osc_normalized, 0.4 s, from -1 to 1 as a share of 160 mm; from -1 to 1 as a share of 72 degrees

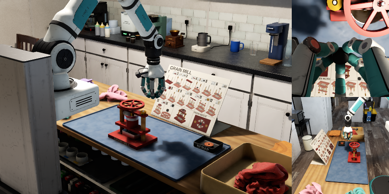R 587 -24 230, 1 0 -100, 86 51 0, 21, tips 0 -19 146, 19 -6 146, 11 14 147, -11 15 146, -18 -6 146. Base. Camera -710 -1021 804, 73 59 -34, 63 -78 0

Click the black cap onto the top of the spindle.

[-0.357, 0.352, 0.130, 0.000, 0.000, 0.000, 0.91, 0.000, 0.000, 0.000, 0.001, 0.006, 0.000, 0.000, 0.000, 0.000, 0.006, 0.001, -0.002, 0.000, 0.000, 0.000, 0.000, 0.000, 0.000]
